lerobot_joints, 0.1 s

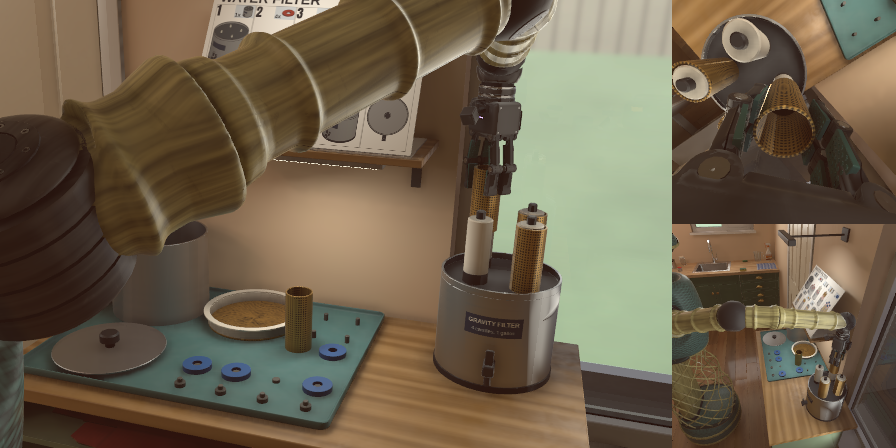R joints 117 31 40 57 -50 -76 55, 958 -416 338, 0 0 -100, 71 71 0, 48. Torso joints 729. Base. Camera -293 -593 631, 89 33 -30, 36 -93 3
{"j1.pos": 117.4, "j2.pos": 31.4, "j3.pos": 39.6, "j4.pos": 57.3, "j5.pos": -50.4, "j6.pos": -76.3, "j7.pos": 55.2, "grip.pos": 43, "t1.pos": 728.7, "forward.pos": 0.0, "left.pos": 0.0, "turn_left.pos": 0.0}

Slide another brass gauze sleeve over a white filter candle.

{"j1.pos": 116.0, "j2.pos": 31.8, "j3.pos": 39.3, "j4.pos": 58.2, "j5.pos": -50.8, "j6.pos": -74.1, "j7.pos": 55.6, "grip.pos": 34, "t1.pos": 728.5, "forward.pos": 0.0, "left.pos": 0.0, "turn_left.pos": 0.0}
